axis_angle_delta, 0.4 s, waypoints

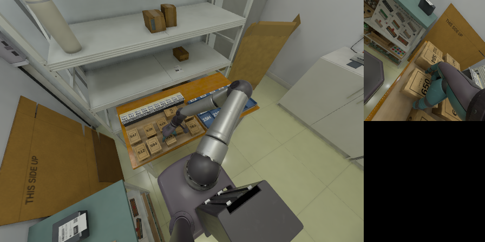R 393 12 809, 0 0 -100, -1 100 0, 60, tips 15 -4 124, 15 98 125, 6 43 74, -10 40 66, -21 40 59. Base. Camera 5 119 1620, 49 -26 -83, -47 -88 0

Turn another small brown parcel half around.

position: 0.0 0.0 0.0; rotation: 0.49 0.29 -0.82 0.8; gripper: 4.7; thumb: 0.0 0.9 0.0; index: 0.0 -0.9 0.0; middle: 0.0 0.0 0.0; ring: 0.0 0.0 0.0; little: 0.0 0.0 0.0
base: 0.0 0.0 0.0
